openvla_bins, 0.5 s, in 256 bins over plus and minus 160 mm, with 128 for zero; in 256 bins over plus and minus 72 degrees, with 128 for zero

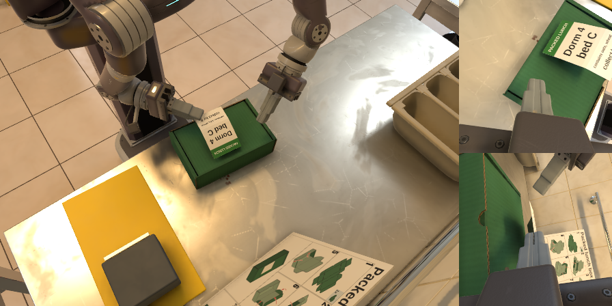R -79 -94 793, 94 34 -3, 10 -37 -92, 0. L 82 -87 784, -40 80 45, -78 -56 28, 0. Base. Camera 776, 4 -48 -88

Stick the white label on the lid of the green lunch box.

125 136 146 128 128 127 1 71 180 116 127 135 141 0 128 128 128
